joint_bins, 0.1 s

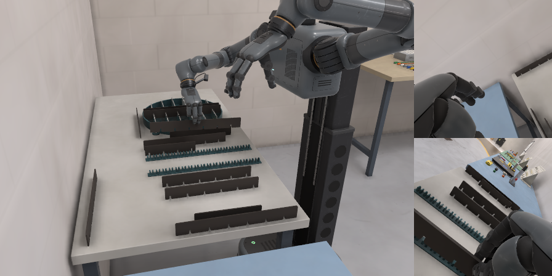R joints 16 61 -27 127 87 -66 -38, 441 -140 137, 0 6 -100, 10 99 6, 0, tips 17 39 123, 24 54 125, 6 54 124, -14 42 57. L joints 69 126 -57 106 -68 64 -171, 470 415 454, 0 0 -100, -100 -9 0, 96, tips 17 13 122, 29 -106 123, 6 -107 125, -18 -107 121. Torso joints 751. Base. Camera 850 1177 725, -29 -85 -44, -94 33 0

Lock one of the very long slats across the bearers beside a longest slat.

118 136 139 125 140 126 114 0 128 128 128 128 128 128 128 128 128 128 128 128 128 128 128 128 128 128 128 255 128 128 128 128 128 128 128 128 128 128 128 128 128 128 128 128
